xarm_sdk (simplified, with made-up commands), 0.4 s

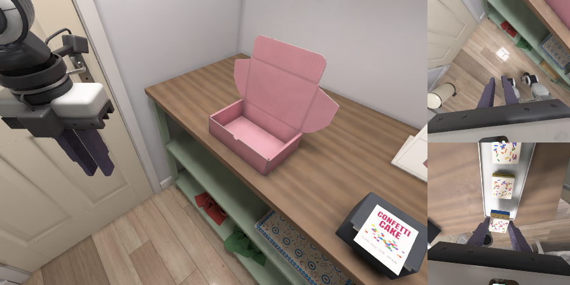R 8 -626 946, -11 40 -91, -96 -27 0, 53. L 378 219 1038, 0 0 -100, 0 -100 0, 22. Base. Head 0 46. Camera 150 0 1341, 70 0 -72, 0 -100 0
right.set_servo_cartesian([8.2, -626.0, 945.6, 179.9, 24.7, -74.6])
right.set_gripper_position(353)
left.set_servo_cartesian([378.1, 218.5, 1037.9, -180.0, 0.2, -0.1])
left.set_gripper_position(143)
base.move(0.0, 0.0, 0.0)
head.move(0.0, 45.9)

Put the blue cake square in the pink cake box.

right.set_servo_cartesian([67.1, -559.2, 990.5, 180.0, 25.0, -81.0])
right.set_gripper_position(328)
left.set_servo_cartesian([378.2, 218.6, 1037.9, -180.0, 0.2, -0.1])
